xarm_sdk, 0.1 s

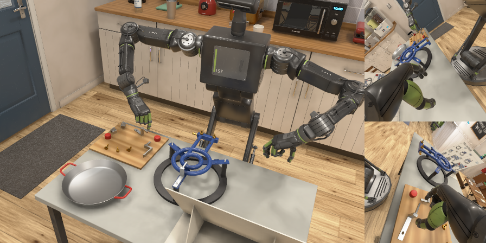R 316 -335 91, 1 0 -100, 43 90 1, 38, tips 15 10 125, 15 83 125, 6 44 75, -10 40 66, -21 39 60. L 395 299 166, -4 -1 -100, -1 100 -1, 66, tips 15 -6 124, 23 -87 125, 6 -87 125, -10 -40 66, -22 -39 60. Base. Camera 1446 280 967, -78 -29 -56, -37 93 3
right.set_servo_cartesian([316.0, -335.3, 91.0, 179.7, 0.3, 154.4])
right.set_gripper_position(339)
right.move_thumb(14.9, 10.3, 124.6)
right.move_index(15.0, 83.3, 125.5)
right.move_middle(6.4, 43.9, 74.5)
right.move_ring(-9.8, 40.2, 66.1)
right.move_little(-21.0, 38.9, 59.8)
left.set_servo_cartesian([395.1, 298.6, 165.8, -179.6, -2.5, -179.5])
left.set_gripper_position(587)
left.move_thumb(15.2, -6.1, 124.4)
left.move_index(23.5, -87.4, 125.4)
left.move_middle(6.4, -87.5, 125.0)
left.move_ring(-10.0, -40.0, 65.9)
left.move_little(-21.6, -39.3, 59.6)
base.move(0.0, 0.0, 0.0)

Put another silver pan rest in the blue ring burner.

right.set_servo_cartesian([314.4, -333.8, 72.1, 179.8, -0.2, 154.4])
right.set_gripper_position(336)
right.move_thumb(14.9, 10.7, 124.5)
right.move_index(15.0, 83.5, 125.5)
right.move_middle(6.3, 43.7, 73.9)
right.move_ring(-9.8, 40.2, 66.2)
right.move_little(-20.8, 39.0, 59.8)
left.set_servo_cartesian([395.1, 298.5, 165.7, -179.6, -2.6, -179.5])
left.set_gripper_position(588)
left.move_thumb(15.4, -6.2, 124.3)
left.move_index(23.8, -87.8, 125.6)
left.move_middle(6.3, -88.0, 125.1)
left.move_ring(-10.1, -39.9, 65.5)
left.move_little(-20.8, -39.5, 59.2)
base.move(0.0, -0.1, 0.0)
